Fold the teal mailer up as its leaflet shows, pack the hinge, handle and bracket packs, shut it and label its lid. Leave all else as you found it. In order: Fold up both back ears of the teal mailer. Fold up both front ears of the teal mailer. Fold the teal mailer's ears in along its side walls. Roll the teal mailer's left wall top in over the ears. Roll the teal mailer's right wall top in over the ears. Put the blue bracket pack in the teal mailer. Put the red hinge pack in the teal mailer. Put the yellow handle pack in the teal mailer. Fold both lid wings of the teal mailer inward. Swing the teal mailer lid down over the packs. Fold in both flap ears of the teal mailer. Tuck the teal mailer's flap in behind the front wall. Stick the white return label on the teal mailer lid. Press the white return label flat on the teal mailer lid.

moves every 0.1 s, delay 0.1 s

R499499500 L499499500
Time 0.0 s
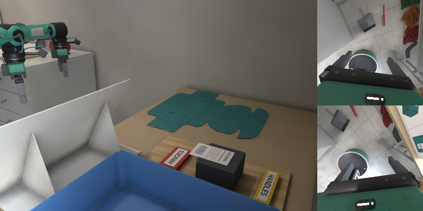C522 R380579472500600500548500412110e335517390 L381586577499600500548501412110e307543632

R499497500 L499497501
R498493500e501493501 L498493501e501495499
R498487501e501487502 L498487500e501489500
R498482501e502482502 L498482500e501484499
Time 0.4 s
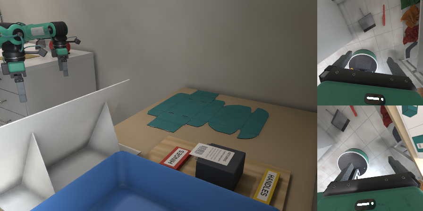C522 R380575472500600500548500412110e335514390 L381583577499600500548501412110e307540632

R499478500e501479502 L499478500e501481498
R499474500e501477502 L499474501e501478498
R499474500e501477502 L499475500e501478498
R498477500e501478502 L498477500e501480499
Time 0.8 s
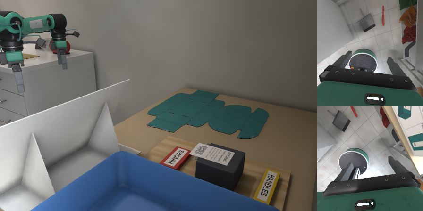C522 R380566472500600500548500412110e335505390 L381574577499600500548501412110e307531631

R498478500e501479502 L498479500e501481499
R499479501e502479502 L499479501e501481499
R499479501e502479502 L499479501e501481499
R499479500e502479501 L499479500e501481499
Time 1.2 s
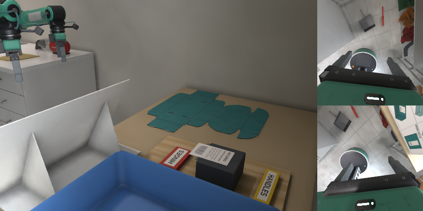C522 R380556472500600500548500412110e335497390 L381564577499600500548501412110e307523631

R498478500e501478501 L498479500e501480499
R498479500e502479501 L498479500e501481499
R498479500e502478501 L498479501e501480499
R499477500e502477502 L499477501e501479499
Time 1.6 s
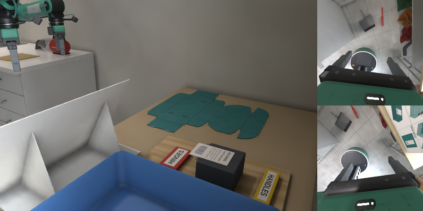C522 R380549472500600500548500412110e335488390 L381556577499600500548501412110e307514631

R499476500e501477502 L499477500e501479499
R498478501e502478502 L498478500e501480499
R498479501e502478502 L498478500e501480499
R498478500e502478502 L499478501e501480499
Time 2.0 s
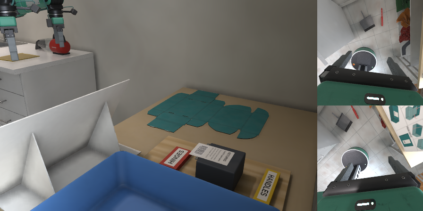C522 R380540472500600500548500412110e335479390 L381547577499600500548501412110e307505631

R499477500e501478501 L499478500e501479499
R499479500e502478501 L498479500e501480499
R498482500e503479501 L498482500e501482500
R498487500e503483501 L498488501e501487500
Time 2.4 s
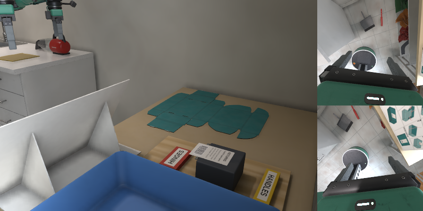C522 R380531471500600500548500412110e335470390 L381539577499600500548501412110e307496632

L499494501
hold
hold
L498498500
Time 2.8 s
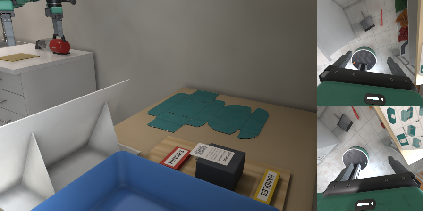C522 R380530471500600500548500412110e335468390 L381538577499600500548501412110e307494632

hold
hold
L498499500
L499500497497499500500
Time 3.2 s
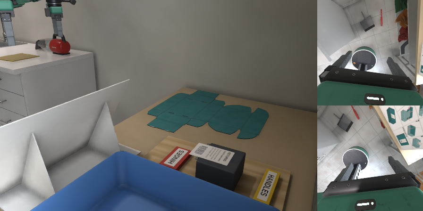C522 R380530471500600500548500412110e335468390 L381538577499600500548501412110e307494632

L500502491494497500500e500503500
L500503486490496500500e500505501
L500503480487494500500e500507502
L500503475483492500500e500509503
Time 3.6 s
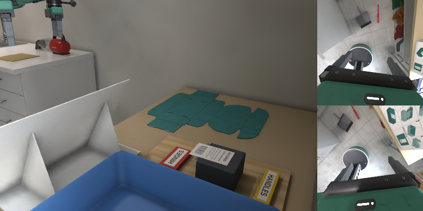C522 R380530471500600500548500412110e335468390 L382539571499599487553490416110e307496632

L501502470480490501500e499512504
L502499467476487502500e501516504
L503494463473485504500e499516505
L505489462470482506500e499517505
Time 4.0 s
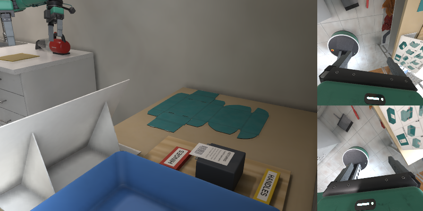C522 R380530471500600500548500412110e335468390 L383539557501590456568467434110e306501635

L507483463467479509500e498519506
L511476465464477512500e496521507
L515470470462475515500e497523506
L520464479460473518500e497525506
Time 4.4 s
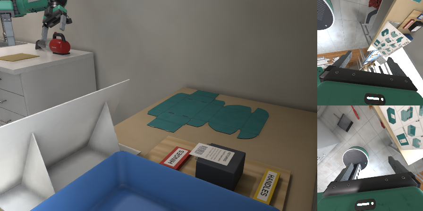C522 R380530471500600500548500412110e335469390 L388530543509559420589459480110e305509637

L526461490458471523500e494526508
L532461503456470527500e494527507
L537464516455470529500e493526507
L543472531454469532500e492526507
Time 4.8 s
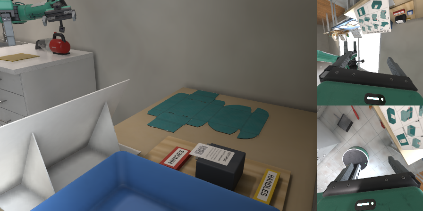C522 R380530471500600500548500412110e335468390 L402515542535512407594501535110e302518641

L547481547455469533500e491524507
L549491560457468533500e492520506
L547504571459467532500e492517506
L542515578461467531500
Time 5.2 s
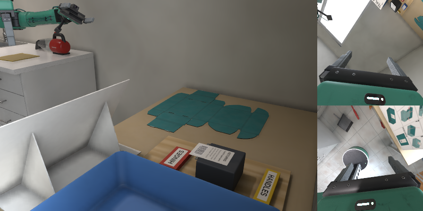C522 R380530471500600500548500412110e335468390 L422511565574488434555568549110e299526644

L535528583463467531500
L525539584464467531500
L513550581464467531500
L502558576465467531500
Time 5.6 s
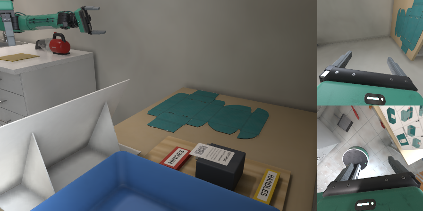C522 R380530471500600500548500412110e335468390 L435530603598510484492599509110e295530647

L490564569467468530500
L479568562469469530500
L470569558471469529500
L463566557474469529500
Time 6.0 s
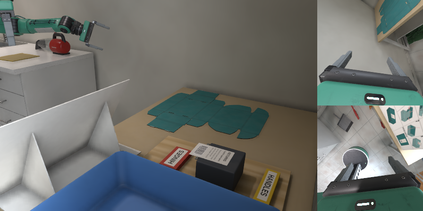C522 R380530471500600500548500412110e335469390 L428555626588546511461584462110e291535649

L458563556476469529500
L453558556478470528500
L448554553480472528500
L446547547481474526500
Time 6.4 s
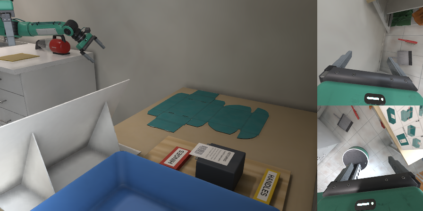C522 R380530471500600500548500412110e335469390 L410580649554581521459547422110e287538651

L446540538481476524500
L449533529483480521500
L453525521484483519500
L459520514486486517500
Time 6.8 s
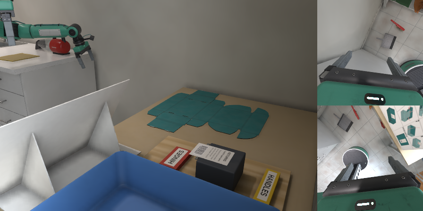C522 R380530472500600500548500412110e335469390 L389595662520598509476514404110e284541652

L465515509487488514500
L471510505490491511500
L477506504492493508500e500498501
L484504502494495506500e502498499
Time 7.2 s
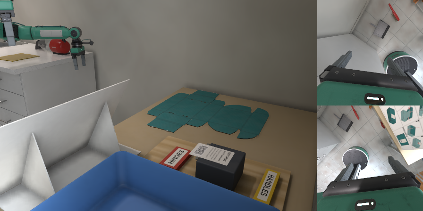C522 R380530472500600500548500412110e335469390 L376601665501600494491494401110e283542653

L491501502
L496500500499499501500
hold
hold
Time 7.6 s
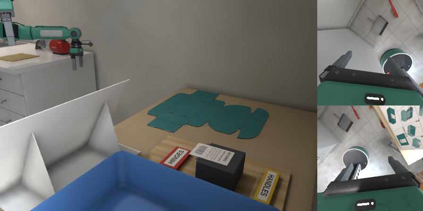C522 R380530472500600500548500412110e335468390 L374601665500600492493492401110e282542653

hold
hold
hold
L498498500
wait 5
R500500500501501500500
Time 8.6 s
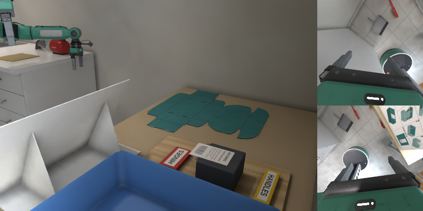C522 R380530472500600500548500412110e335468390 L374601665500600492493492401110e282542653

R501502499503503500500
R503504498504505500500
R504505497505506500500
R505507497506508500500
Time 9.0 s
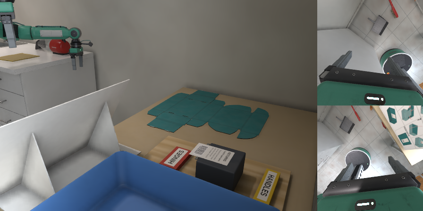C522 R382532471500600507542506409110e335473387 L374601665500600492493492401110e282542653

R506509497507509500500
R508511498509510501500
R509513499510511502500
R509515501511512502500
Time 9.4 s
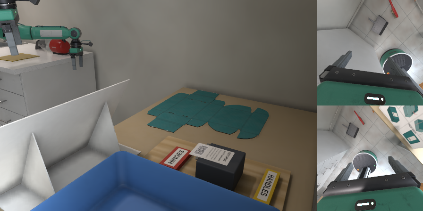C522 R386537470500598518529518406110e335484382 L374601665500600492493492401110e282542653

R509517504511513503500e504538490
R509519507512513504500
R509522511513513505500e507543496
R509523516514513505500e508548498
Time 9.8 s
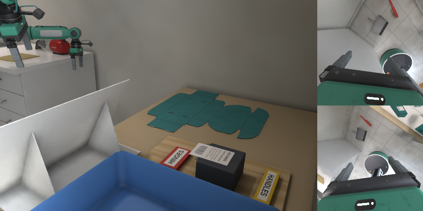C522 R390545474499593536510535407110e337502378 L374601665500600492493492401110e282542653

R508524521514513506500e511550502
R507525527514512508500e513554507
R505528532513511510500e517559514
R504528539513510511500e518561519
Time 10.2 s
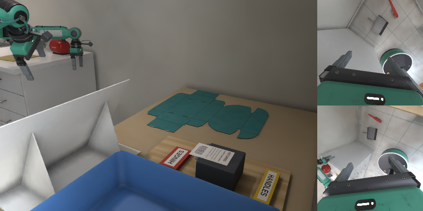C522 R394556485496584554488553416110e341522381 L374601665500600492493492401110e282542653

R503528546512509512500e521559526
R500529552510507513500e524554533
R496529559508503514500e528547540
R491530565506501515500e530542547
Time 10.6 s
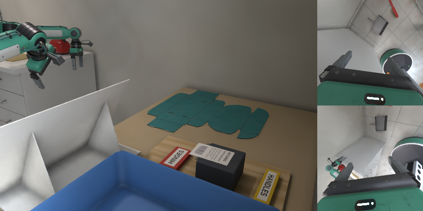C522 R395570510484572567468561427110e351545393 L374601665500600492493492401110e282542653

R486529571503499515500e532536553
R481526573500497513500e533527558
R475523576498495511500e534519563
R470520575496494508500e532511566
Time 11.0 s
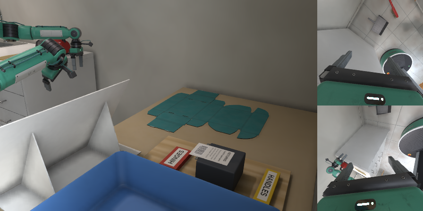C522 R388580537469568566461555426110e365556417 L374601665500600492493492401110e282542653

R467518573494493506500e531503568
R465516568492492503500e528494569
R465516562490492501500e525487569
R466515555489492498500e521481568
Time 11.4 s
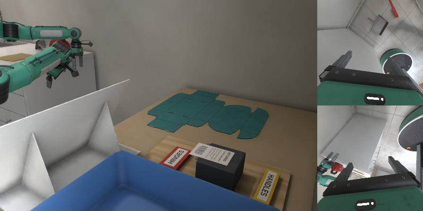C522 R374588567458573554467543416110e377555446 L374601666500600492493492401110e282542654

R470516547488493495500e517476565
R474515540488494492500e513471562
R480515533488494490500e509468558
R487513527489495488500e505467554
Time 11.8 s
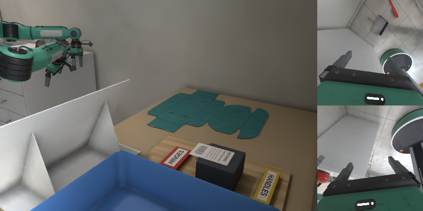C522 R363595584461585536479530407110e383543471 L374601666500600492493492401110e282542654

R493512522489496487500e501466550
R498510517489497487500e498466545
R502507513491498487500e496468540
R506505511492499487500e494471535
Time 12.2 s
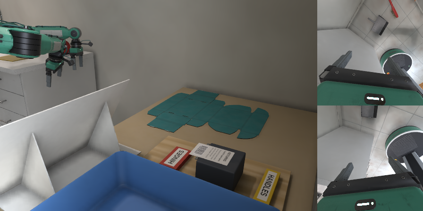C522 R362600593477595520488518402110e383528490 L374601666500600492493492401110e282542654

R509503508493499487500e493473530
R510501506494499488500e492476528
R510499505495499490500e492480523
R510498504497500492500e493485519
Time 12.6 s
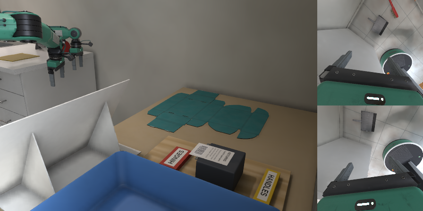C522 R366601596493599511492510401110e380518502 L374601666500600492493492401110e282542654

R508499502498500493500e495490514
R506498501498500495500e496495509
R503498499499500497500e497497507
Re499500503
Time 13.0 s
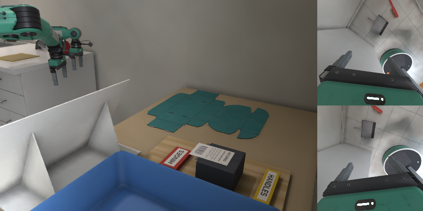C522 R369601597500600508492508401110e378513505 L374601666500600492493492401110e282542654

hold
hold
R499500499
hold
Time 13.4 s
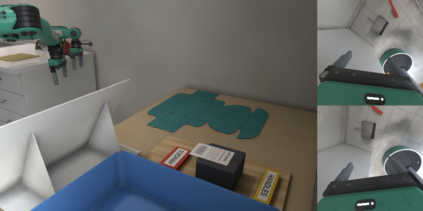C522 R369601597501600508492508401110e378514505 L374601666500600492493492401110e282542654

hold
R499498498
hold
R499498498
hold
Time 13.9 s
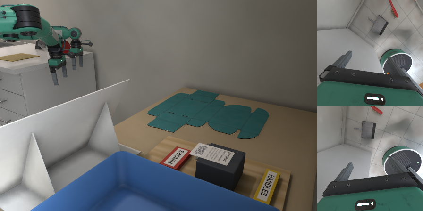C522 R369601597501600508492508401110e379514505 L374601666500600492493492401110e282542654

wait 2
B503499498
B508497496
B515494493
B521491489
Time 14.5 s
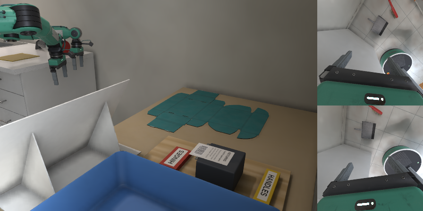C522 R371600596501600508492508401110e382514504 L377601665500600492492492401110e287542653

B527488486
B533486483
B538484481
B542483479
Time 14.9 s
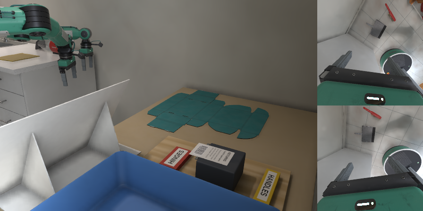C522 R391601591501600508486508401110e396514498 L401601659499600492487492401110e308542652

B545481477
B549479474
B552477473
B554477472
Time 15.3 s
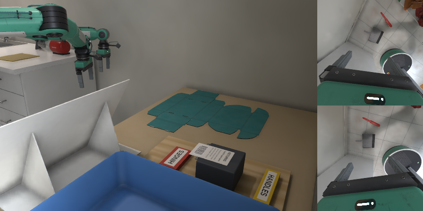C522 R418601581502600508479508402110e416514489 L433601649499600492480492402110e340542649

L500499498 B555476472
B556476471
B556476471
B554476471
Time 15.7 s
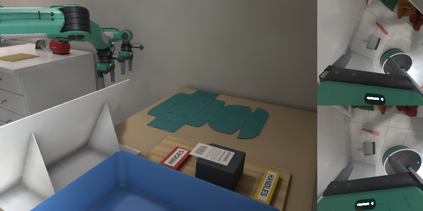C522 R449601568502600508471508405110e439514476 L469601634498600492471492404110e377542642

B553477472
B551478474
B549479474
B545481477
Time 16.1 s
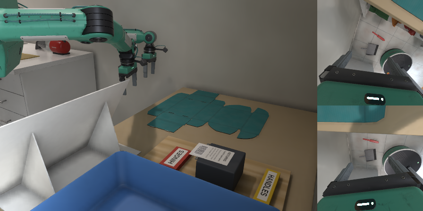C522 R474601555503600508465508407110e460513463 L498601620497600493465492407110e410542633

B541483479
B537484481
B532486483
B526489486
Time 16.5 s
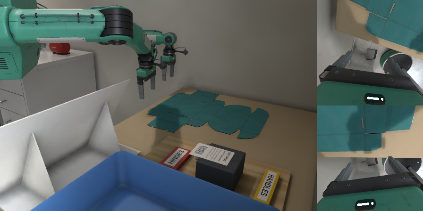C522 R494601543503600507459508409110e474513452 L523601606497600493459492409110e434542625

B520492489
B514494493
B508497496
hold
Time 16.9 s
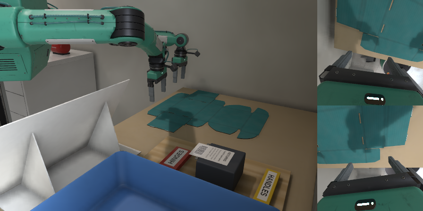C522 R503601536503600507456508410110e479513447 L534601598497600493457492410110e444542621

B501500499
B502499500
B503499499
B504498498
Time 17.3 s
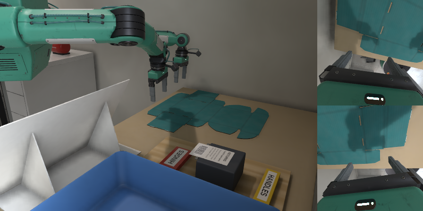C522 R504600536504600507456508410110e480514447 L534601598497600493457492410110e445542621

B505498497
B506498498
B506498497
B507497496
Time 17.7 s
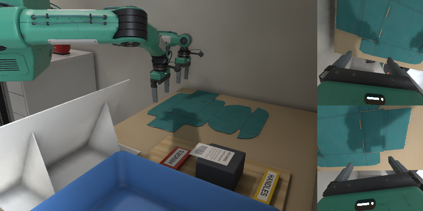C522 R507601534503600507456508411110e482514445 L538601596497600493456492411110e448542619

B507497496
B508496496
B509496496
B510496495
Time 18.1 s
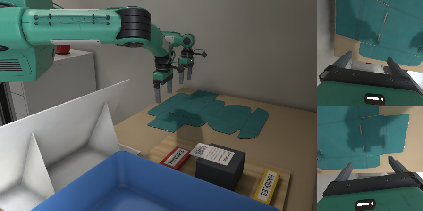C522 R510601531504600507454508411110e485514442 L542601593497600493455492411110e453542617

B510496495
B510496495
B510496495
B510496494
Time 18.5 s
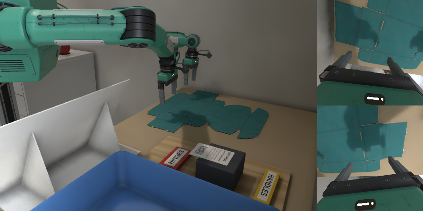C522 R515601528504600507453508412110e488514439 L548601589497600493453492412110e459542614

B510496494
B510496495
B510496495
B510496495
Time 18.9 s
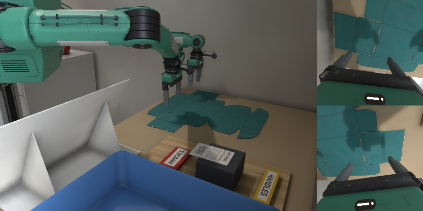C522 R520601524504600507452508413110e491514436 L554601584496600493452492413110e465542611

B509496495
B509496496
B508497496
B507497496
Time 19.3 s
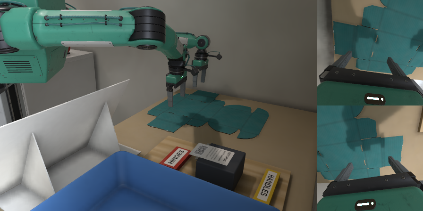C522 R524601521504600507451508413110e494514433 L559601581496600493451492413110e471542609

B506498497
B506498497
B505498497
B504498498
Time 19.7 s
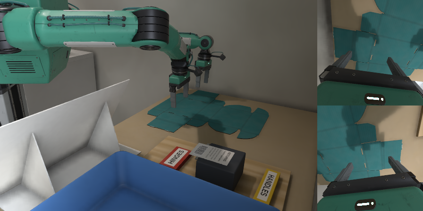C522 R527601518504600507450508414110e496514431 L562601578496600493450492414110e474542607

B503499499
B502499499
hold
hold
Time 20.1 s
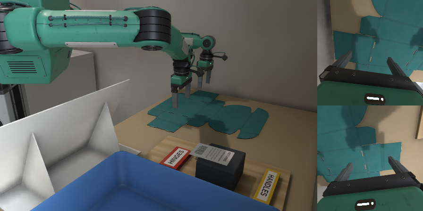C522 R528601517504600507449508414110e497514430 L564601577496600493450492414110e475542606

B501500500
B502500499
B502499499
B502499499
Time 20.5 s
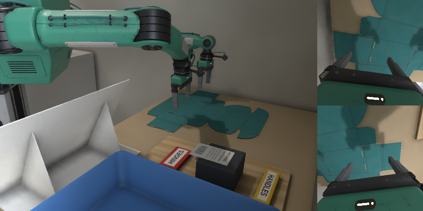C522 R529601517504600507449508414110e497514430 L564601576496600493450492414110e476542606

B503499498
B504499498
B504498498
B505498498
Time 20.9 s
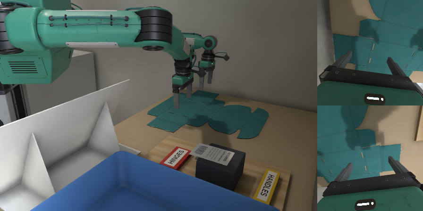C522 R530601516504600507449508414110e499514429 L566601575496600493449492414110e478542605

B505498497
B505498497
B505498498
B505498498
